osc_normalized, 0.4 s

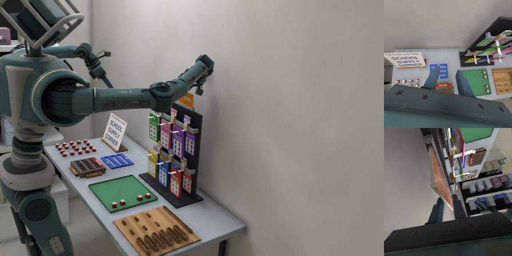R 618 -42 465, 0 70 -71, -100 0 0, 22. L 443 324 415, 56 -16 -82, -27 -96 0, 40. Base. Camera -289 -1354 866, 56 76 -34, 82 -57 7

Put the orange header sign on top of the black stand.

[-0.159, -0.032, 0.295, 0.000, 0.000, 0.000, 0.60, 0.000, 0.000, 0.000, 0.000, 0.000, 0.000, 0.28, 0.000, 0.000, 0.000]
